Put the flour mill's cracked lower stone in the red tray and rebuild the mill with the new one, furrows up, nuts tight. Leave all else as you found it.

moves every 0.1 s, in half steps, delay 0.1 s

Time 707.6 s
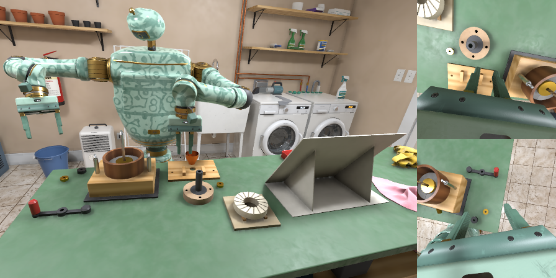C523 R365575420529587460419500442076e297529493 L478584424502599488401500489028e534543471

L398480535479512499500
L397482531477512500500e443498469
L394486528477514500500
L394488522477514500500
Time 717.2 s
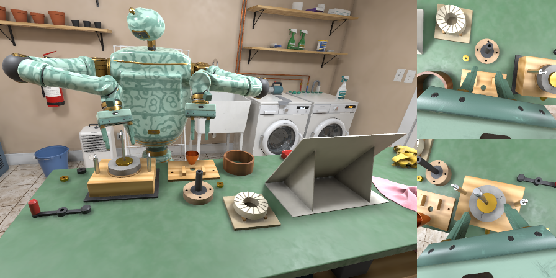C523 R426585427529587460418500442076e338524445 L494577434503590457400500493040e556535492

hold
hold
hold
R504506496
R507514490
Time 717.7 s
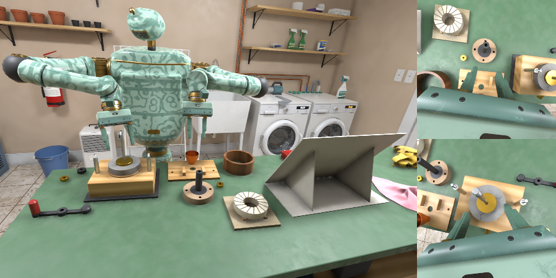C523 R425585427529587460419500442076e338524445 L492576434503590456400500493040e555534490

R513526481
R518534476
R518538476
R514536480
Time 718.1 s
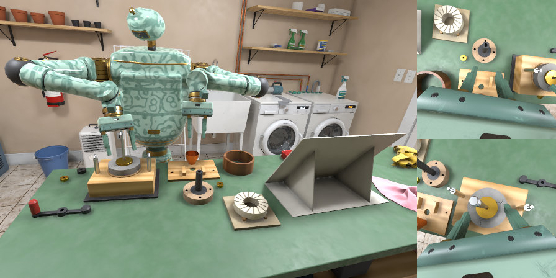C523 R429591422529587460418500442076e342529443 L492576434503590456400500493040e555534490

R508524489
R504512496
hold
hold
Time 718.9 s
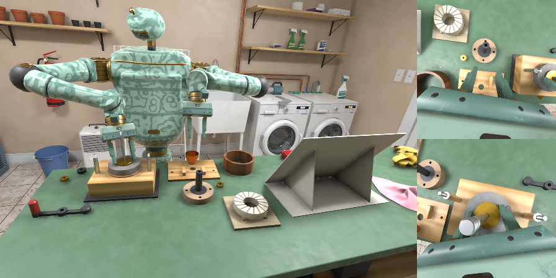C523 R430596420528587459418500442053e344531442 L492576434503590456400500493040e555534490

R500498500500500500490e500492500
R500498500500500500490
hold
hold
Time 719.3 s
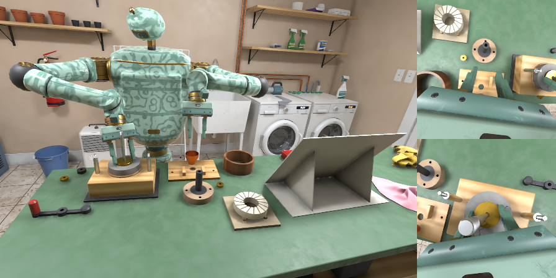C523 R430596420528587460418500442053e344530442 L492576434503590456400500493040e555534490

hold
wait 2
R500488500
R500474500
R500452500
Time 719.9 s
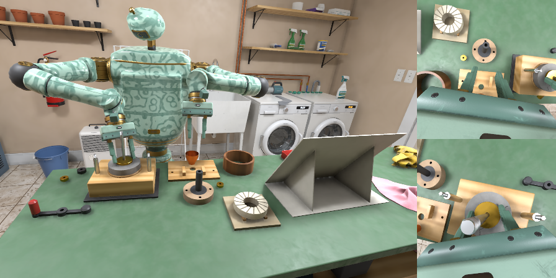C523 R430594420528587460418500442053e344529442 L492576434503590456400500493040e555534490

R500434500 L497500500
R500422500 L484500502
R500418500 L466502500
R500416500 L436504499
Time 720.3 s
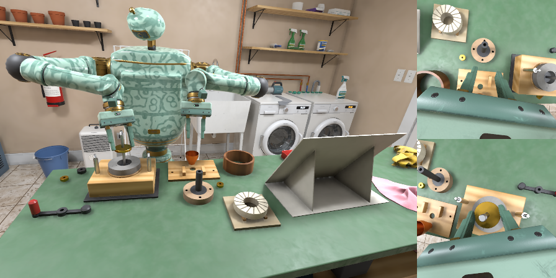C523 R430581420528587460418500442053e343523443 L490576434503590456400500493040e554534489

R500412500 L409506498
R500414500e497446511 L391508497
R496418501 L387510495
R477432500 L384514495
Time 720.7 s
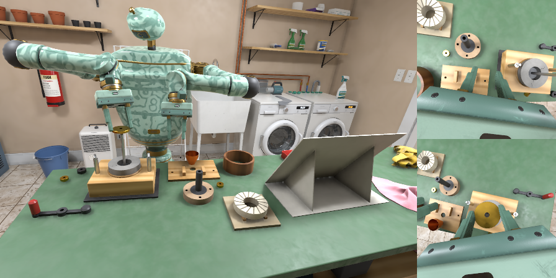C523 R430563420529587460419500442053e342513445 L471578433503590457400500493040e542533476

R453448499 L384518493
R422472496 L385524488
R400492497 L394532485
R391508497 L421540484
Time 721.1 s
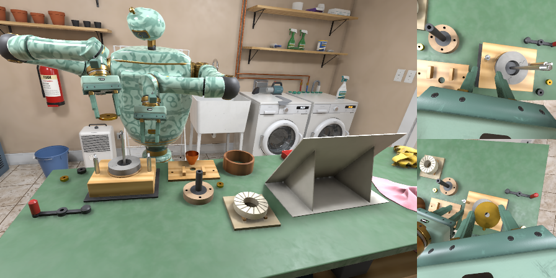C523 R418555419529587460419500442053e333508450 L447582431504590457400501493040e520532463

R391516497500500500500 L453540482
R394520497 L481526487
R394522497 L496512496
R400524497
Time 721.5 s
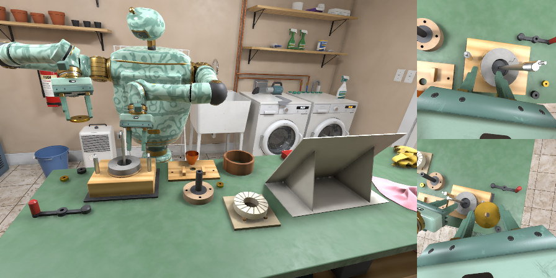C523 R395558418529587459419500442053e314516465 L438589428504590456400500493040e508537460

R409522498
R434516499
R459508499
R482504499
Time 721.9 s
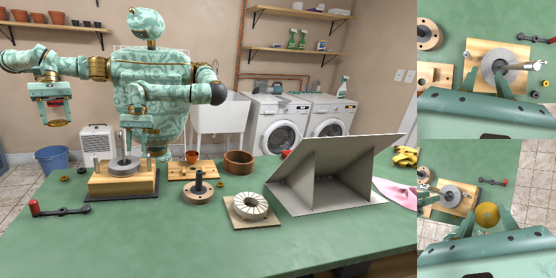C523 R378562418529587459419500442053e303523480 L438589428503590456400500493040e508538460

hold
hold
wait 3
R501496501
hold
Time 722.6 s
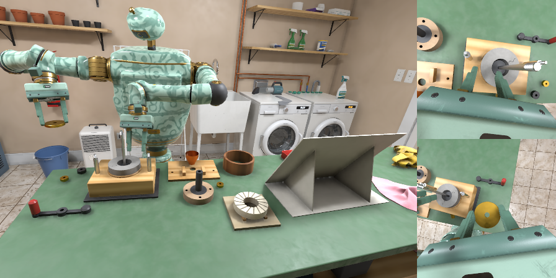C523 R376563418529587460419500442053e302523482 L438589428503590456400500493040e508538460

hold
hold
L500506497
L500516492
L501526487
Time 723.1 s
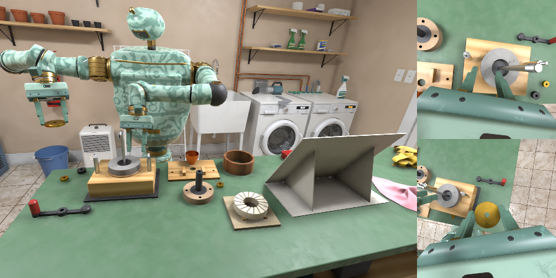C523 R377563418529587459419500442053e302523482 L438590428503590456400500493040e508538460

L501532484
L501534484
L501534484
L503528489
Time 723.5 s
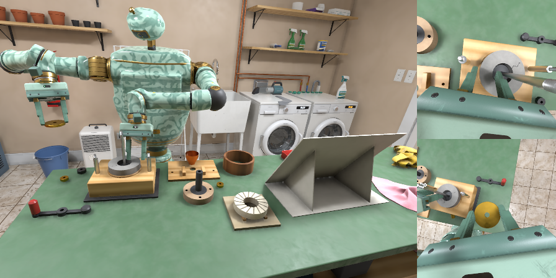C523 R377563418529587459419500442053e302523482 L438598424503590457400500493040e508545461

L503522491500500500496
L501512496
L499504499
hold
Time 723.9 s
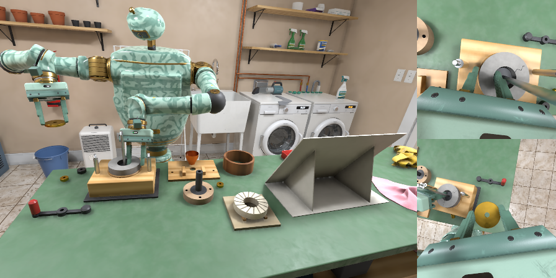C523 R377563418529587459419500442053e302523482 L438601423503590457400500493036e507546461

L499502499
L499502499500500500464
hold
L500502500
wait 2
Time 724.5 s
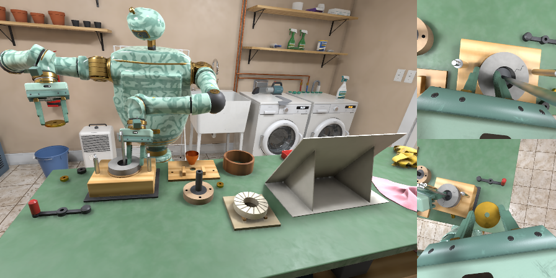C523 R377563418529587459419500442053e302523482 L438601422503590457400500493032e507546461

L500490500
L500472500
R500498500 L504442501
L509418503
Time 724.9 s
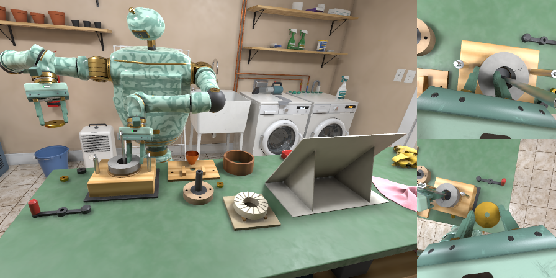C523 R376563418529587460419500442053e302523482 L438598422504590457400501493032e507545461

L506404503e511446494
L501400501
L499402501
L499400501
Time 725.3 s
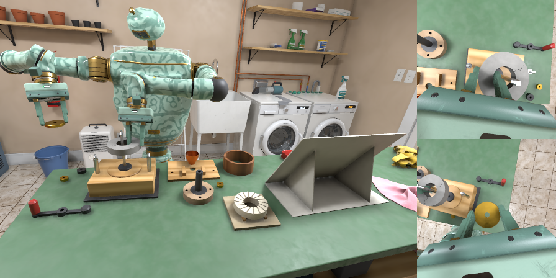C523 R377563418529587460419500442053e302523481 L439579422503590457400501493032e509534459

L500404503
L506412503
L524434510
L547454518
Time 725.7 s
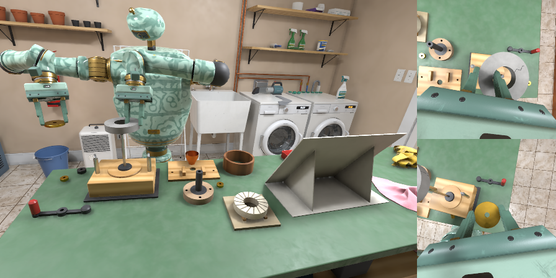C523 R376563418529587459419500442053e302523481 L440561423504590457400501493032e509520460

L575470529500498503500
L595480537500496503500
L606490540500492500500
L606496540500490500500e592504551
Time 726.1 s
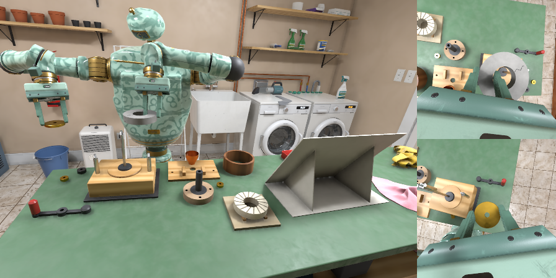C523 R377563418529587460419500442053e302523481 L457556429503590456400500492032e523515465

L606500540500488500500
L606504540500486500500
L606504540500484500500
L608506541500484500500
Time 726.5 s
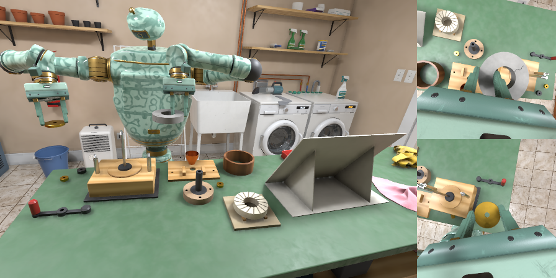C523 R377563418529587460419500442053e302523481 L482557437508590457402500482032e546517481

L606508543500484500500
L605510541500484500500
L605510539501484501500
L605512539501484501500
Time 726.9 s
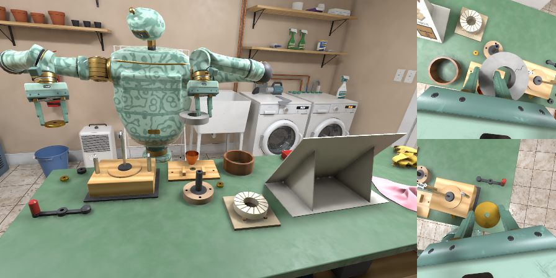C523 R377563418529587460419500442053e302523481 L501559444512590458404500472032e558520495

L605514541500482500500
L605514541499482499500
L605516541500484500500
L604516540500484500500
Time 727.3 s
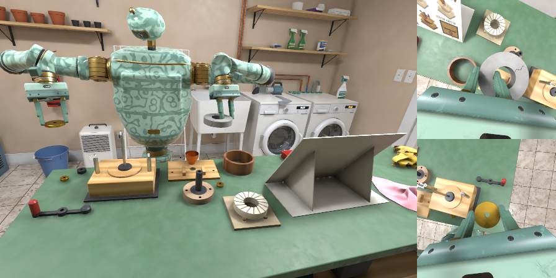C523 R377563418529587460419500442053e302523481 L523562452517590460408500461032e568525518

L606518540500482500500
L604518540500484500500
L602518541500484500500
L602518541499484499500
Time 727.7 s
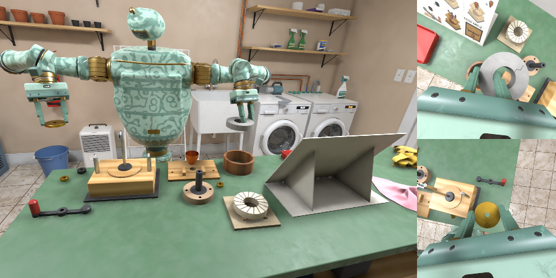C523 R377563418529587460419500442053e302523481 L546567460521590463413500450032e570527540

L601520540497484500500
L601522540499484501500
L601524540500484500500e485506555
L601524540499484499500
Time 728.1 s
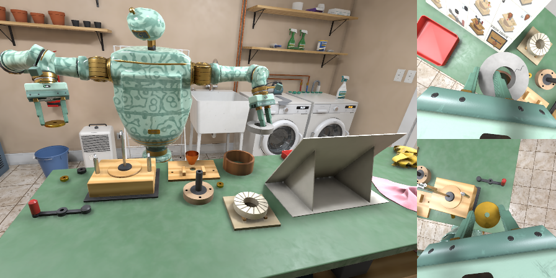C523 R377563418529587459419500442053e302523481 L567572468525590466420500441032e567527557

L599524539499484499500
L599526539500484500500
L598528537499484501500
L597530539497484500500e494506511
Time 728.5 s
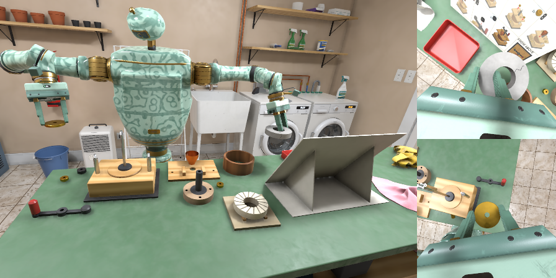C523 R377563418529587459419500442053e302523482 L592579477530590469428500431032e564527565

L597534539499488499500e496510510
L595536537499490499500
L594538536500492500500
L592542535500492500500
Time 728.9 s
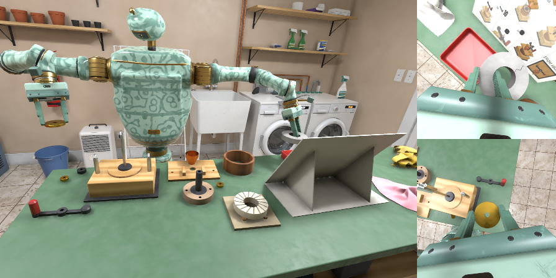C523 R377563418529587459419500442053e302524481 L610586484532590471433500425032e564529566

L588548530
L579552528
L557550522
L533542512
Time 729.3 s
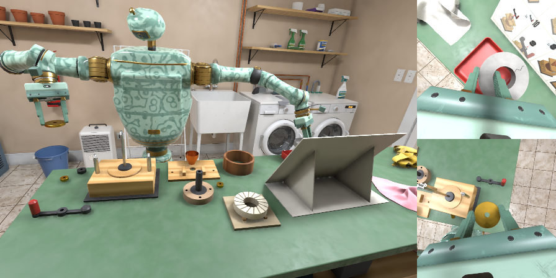C523 R377563418529587459419500442053e302524481 L628598490533590473435501424032e566529561

L513524504
L501508499
hold
hold
